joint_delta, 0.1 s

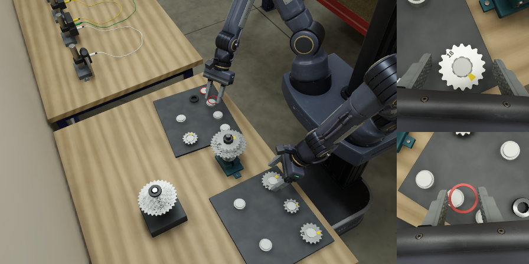R joints 50 24 38 125 135 -13 -11, 443 -248 108, 45 26 -85, 51 -86 1, 41. L joints -6 33 -7 135 0 -17 149, 414 139 58, 48 -25 -84, -46 -89 0, 86. Torso joints 535. Base. Camera 844 630 1123, -21 -58 -78, -90 44 -8

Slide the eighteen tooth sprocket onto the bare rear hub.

R429481525483518443545491 L500500500500500500500500 B500500500
